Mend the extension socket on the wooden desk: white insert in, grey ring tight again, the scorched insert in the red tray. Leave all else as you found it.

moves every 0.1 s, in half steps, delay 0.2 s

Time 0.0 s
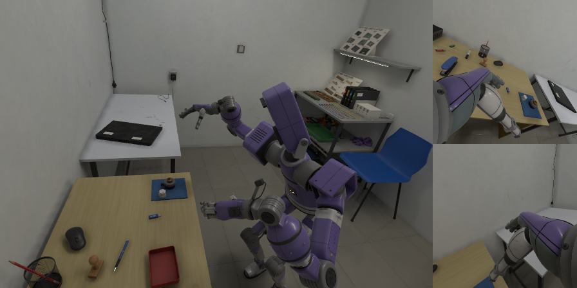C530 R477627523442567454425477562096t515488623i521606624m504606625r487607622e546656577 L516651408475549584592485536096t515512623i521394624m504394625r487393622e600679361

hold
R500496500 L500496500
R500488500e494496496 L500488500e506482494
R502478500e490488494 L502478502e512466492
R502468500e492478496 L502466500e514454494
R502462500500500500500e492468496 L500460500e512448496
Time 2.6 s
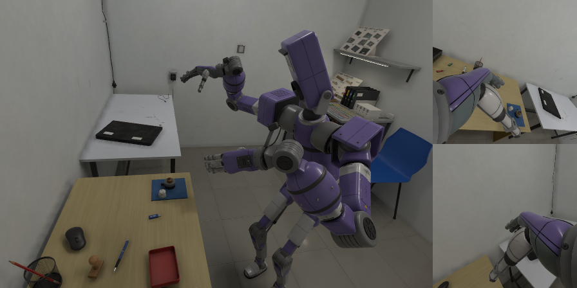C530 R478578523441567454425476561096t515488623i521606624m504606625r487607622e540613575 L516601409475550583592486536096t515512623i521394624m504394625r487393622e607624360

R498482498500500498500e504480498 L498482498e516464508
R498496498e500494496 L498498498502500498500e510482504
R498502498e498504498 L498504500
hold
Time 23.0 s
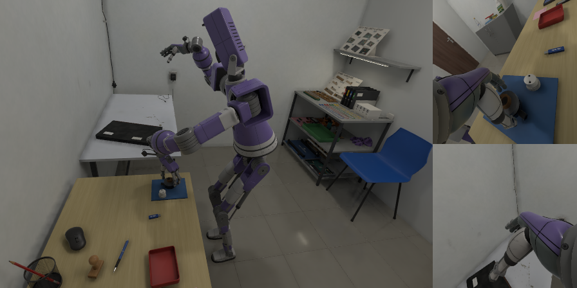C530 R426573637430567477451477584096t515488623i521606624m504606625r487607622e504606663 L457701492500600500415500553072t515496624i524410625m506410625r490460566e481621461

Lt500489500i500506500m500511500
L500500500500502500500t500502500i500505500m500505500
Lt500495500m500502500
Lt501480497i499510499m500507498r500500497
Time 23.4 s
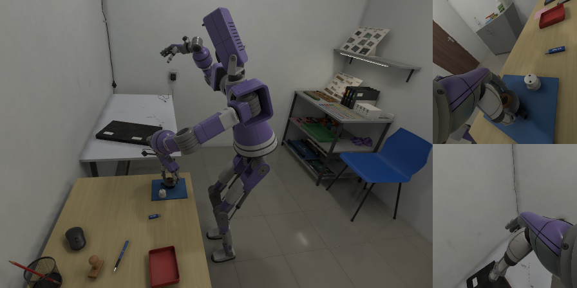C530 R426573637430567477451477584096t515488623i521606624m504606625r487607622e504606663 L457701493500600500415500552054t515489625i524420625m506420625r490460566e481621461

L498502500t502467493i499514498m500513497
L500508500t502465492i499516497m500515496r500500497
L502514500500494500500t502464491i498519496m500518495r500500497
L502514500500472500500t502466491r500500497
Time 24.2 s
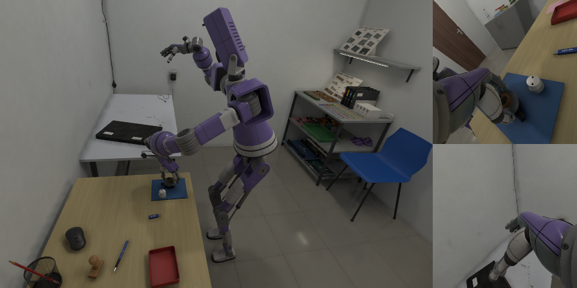C530 R427573637430567477451477584096t515488623i521606624m504606625r487607622e504606663 L457701492500600500406500535051t515487624i524422625m506421625r490460560e482623461

L500512500502390500500t502474496i498514498m499513498r500499498e547516448
L500512500502390500500t502476496i498513498m500512498e555514443
L500512500500390502500i499513498r500499499e565512437
L500512498500392502500t501476496r500498499e573508439
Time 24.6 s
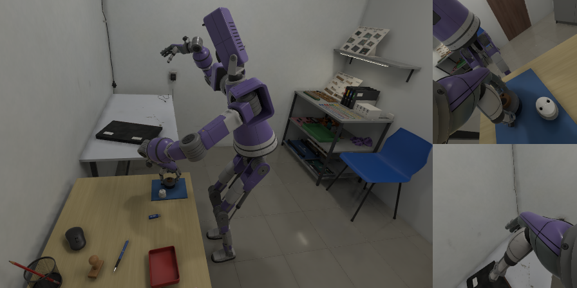C530 R427573637430567477450477584096t515488623i521606624m504606625r487607622e504606663 L457701493500600500408500461051t515487624i524422625m506421625r490459557e489624452

L500512498500388500500t501473495i498514498m499513497e581506439
L500512498500390500500t502471495i498514498m499514497e581500443
L500512496500390500500t502471494i498515498e579494449
L500512496500400500500
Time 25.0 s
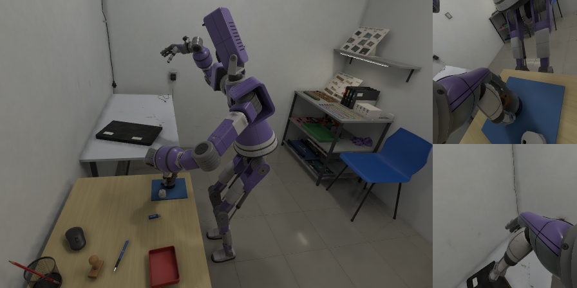C530 R427573637429567477451477584096t515488623i521606624m504606625r487607622e504606663 L457701493500600500464500407051t515488624i524422625m507421625r490457556e504625439

L500514496498410500500
L502514496498414500500e556512485
L504514498500416502500e570542499
L504514498500416500500e578564517
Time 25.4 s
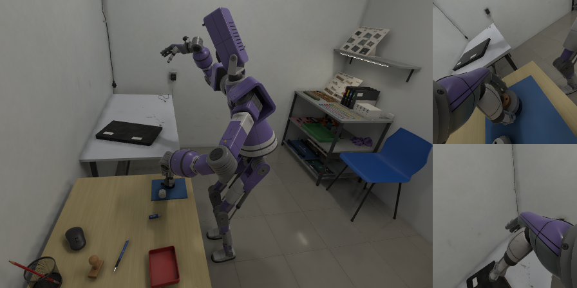C530 R427573637429567477451477584096t515488623i521606624m504606625r487607622e504606663 L457701493501600500537499407051t516488624i524422625m506421625r490456555e518623430

L504514498498412500500t502472495i498514498m500513497e570572531
L502514496498406500500e560574545
L502514496498398500500e549582562
L502514496498392500500t503474496i499513498m500512498e535588582
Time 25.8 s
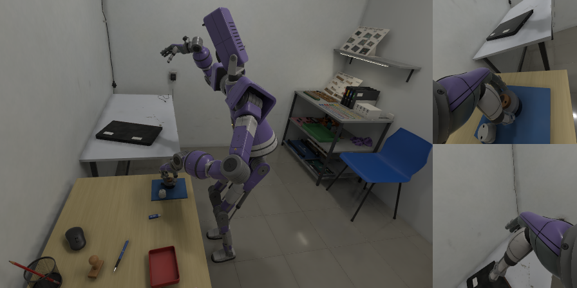C530 R427573637429567477451477584096t515488623i521606624m504606625r487607622e504606663 L457701493500600501584500447051t514488624i524422625m506421625r490456555e532634433

L502512496498388500500e521590600
L504512498498390498500e503582612
L504512498498390498500e487570620
L504512500498390498500e475556626
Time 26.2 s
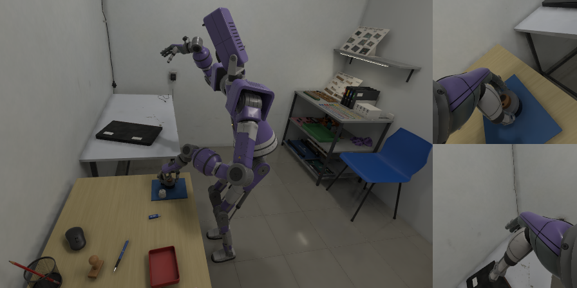C530 R427573637430567477451477584096t515488623i521606624m504606625r487607622e504606663 L457701493499600501598501521051t514488624i525423625m507421625r490456555e539651448

L504512500498402498500t503472495e469538612
L504512502498418498500e467524594
L504512502498448498500
L504512502498476498500i498513498m499513497
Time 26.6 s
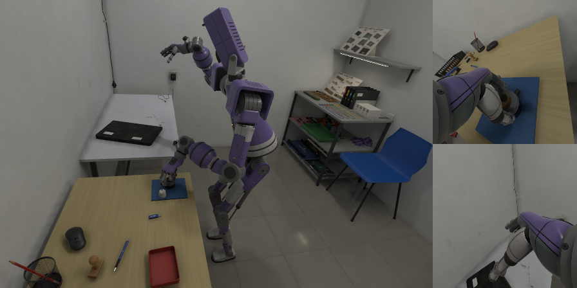C530 R427573637429567477451477584096t515488623i521606624m504606625r487607622e504606663 L456701492499600501555500584051t514488624i525423625m507421625r490456555e535663473

hold
hold
L504506502t502480498i498510499m500510499
L502502504t501494500i500503500m500503500
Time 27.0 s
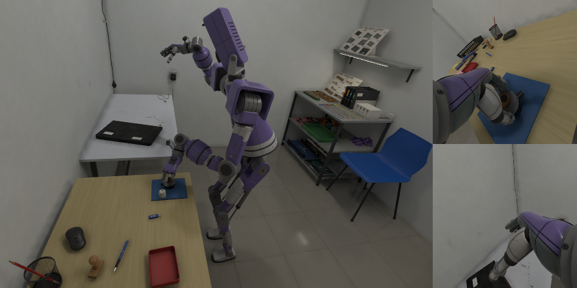C530 R426573637430567477451477584096t515488623i521606624m504606625r487607622e504606663 L457701492499600500534501594051t514488624i525422625m506421625r490456555e531664480

Lt500501500i501500500m500499500
Lt500502500i500499500
L502504502502506498500t500502500i500499500m500499500
L502502502502516498500t500502500i500499500m500499500
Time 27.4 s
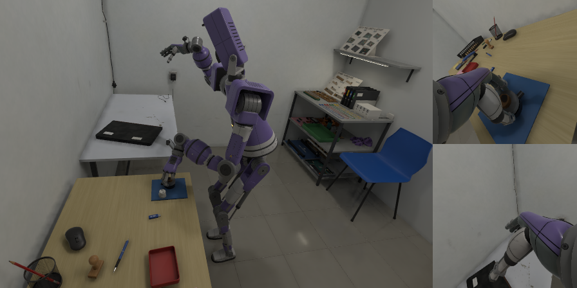C530 R426573637430567477451477584096t515488623i521606624m504606625r487607622e504606663 L457700493499600499534501594054t514489624i525421625m506419625r490456555e531664480

L500500500500536500500t500505500i500493500m500494500r500501502
L500500500500556500500t501507500i499489500m500490500r500501505
L500502500500580500500t501505500i499492500m500493500r500501505e529474408
L500502500502598500500i499497500r500501505
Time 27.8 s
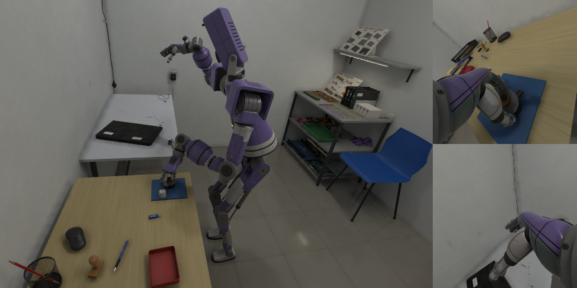C530 R426573637430567477451477584096t515488623i521606624m504606625r487607622e504606663 L457701493500600500546500589060t514492624i525417626m506416625r490457556e533664477

L500500498502604500500r500501505
L502500500502606500500i500501500m500501500r500502504e513428384
L502500500502608500500r500501503
L500498498502608498500
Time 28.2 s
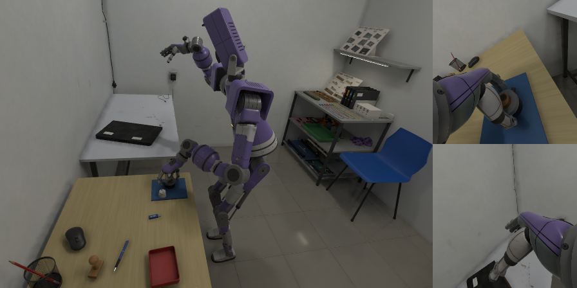C530 R426573637430567477450477584096t515488623i521606624m504606625r487607622e503606663 L457701493500600499592500540072t515497624i524410626m506410625r490458563e539656456

L500500498502602498500r500500501
L500500498504596498500
L498498498504590500500
L496496496504584500500e440440475
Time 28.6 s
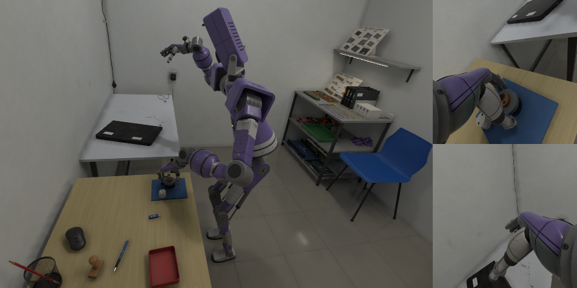C530 R426573637430567477451477584096t515488623i521606624m504606625r487607622e504606663 L457701493501600498593499462072t515497624i524410626m506410625r490459566e535639436

L496498496502582498500
L496498496502586500500
L498498502502590500500
L498498502502598498500
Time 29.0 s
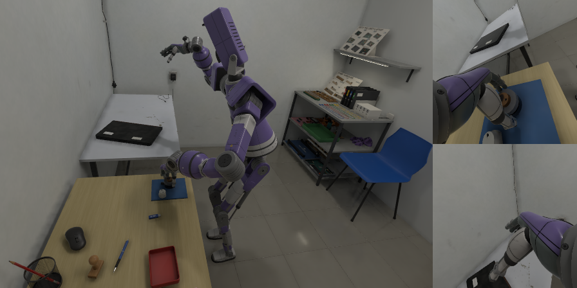C530 R426573637429567477451477584096t515488623i521606624m504606625r487607622e504606663 L457701493500600499552499414072t515497624i524410626m506410625r490460566e523627431

L498498502502604498500
L498498500502606498500
L500498500500608498500e415498557
L500498502498610498500
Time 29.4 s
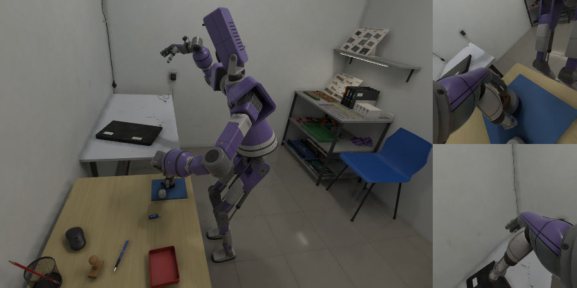C530 R426573637430567477451477584096t515488623i521606624m504606625r487607622e504606663 L457701493499600500483500401072t515497624i524410626m506410625r490460566e510628437

L498498500498608500500
L498498500498606500500e433482559
L498498500498608500500
L498498498498608500500
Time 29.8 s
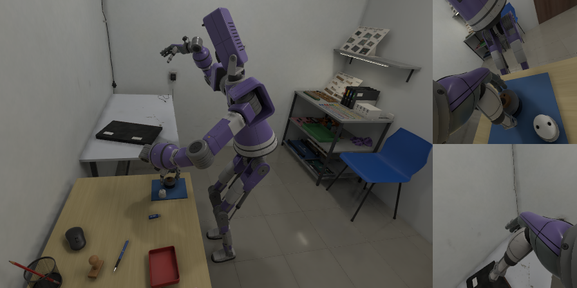C530 R426573637430567477451477584096t515488623i521606624m504606625r487607622e503606663 L457701493499600501418500443072t515497624i524410626m506410625r490460566e494628449

L500500500498606498500e464484542
L498498500496592500500
L498498500496574500500e478480520
L498500500498544500500
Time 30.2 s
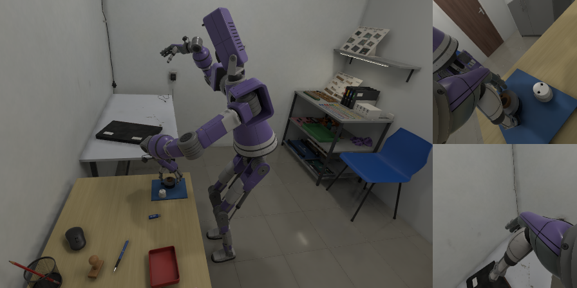C530 R426573637430567477451477584096t515488623i521606624m504606625r487607622e503606663 L457701493500600501402500519072t515497624i524410626m506410625r490460566e484624459

hold
L500500500
hold
Lt500498500i500501500m500502500
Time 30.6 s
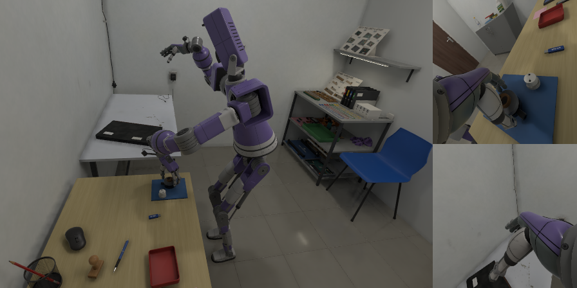C530 R426573637430567477451477584096t515488623i521606624m504606625r487607622e503606663 L457701493500600500415500553072t515497624i524410626m506410625r490460566e481622462

Lt500492500i500506500m500507500
L502500502500498500500t500488500i500511500m500512500
Lt500488500i500511500m500511500
L500500500500502500500t500495500i500502500m500502500
L500500500t501483498i499504499m500506498r500500498
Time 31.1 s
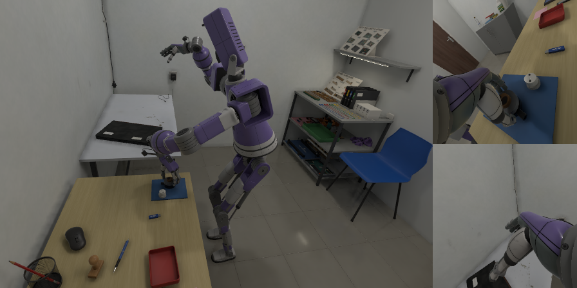C530 R426573637430567477451477584096t515488623i521606624m504606625r487607622e503606663 L457701493500600500415500552058t515490624i524417626m506417625r490460566e481622462

Lt502470494i498511498m500512496r500500497
Lt502467492i498515498m500515496r500500497
Lt502466491i499519497m499519495r500500497
L500506500r500500497
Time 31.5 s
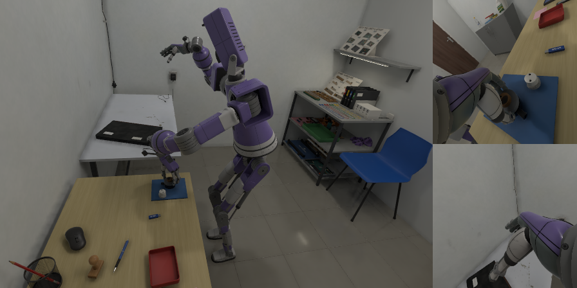C530 R426573637430567477451477584096t515488623i521606624m504606625r487607622e503606663 L457701493500600500415500553052t515486624i524419625m506419625r490459564e481622462

L500512500500498500500r500500497
L500512500500478500500t502469493i498518498m500518496r500500497
L500510500500452500500t502471493i498516498m500517496r500499497
L500510500502424500500t503472494i498515498m500516497r500499497e514512486
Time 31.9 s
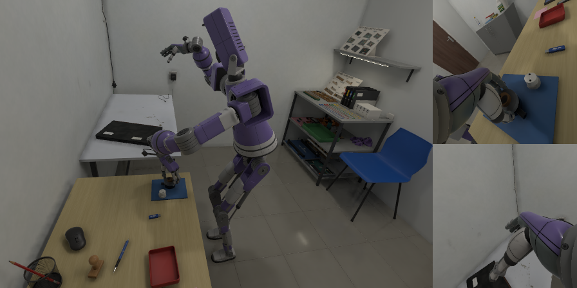C530 R427573637429567477451477584096t515488623i521606624m504606625r487607622e503606663 L457701493500600500414500551051t515485624i524419625m506420625r490459560e481622462

L500512500502402500500t503474495m500515497e524512472
L500510502500394500500t502475495i499514498r500499499e534516462
L500510502500390500500r500499499e544518450
L500512500500390502500t501475495m500514497r500499499e555514443
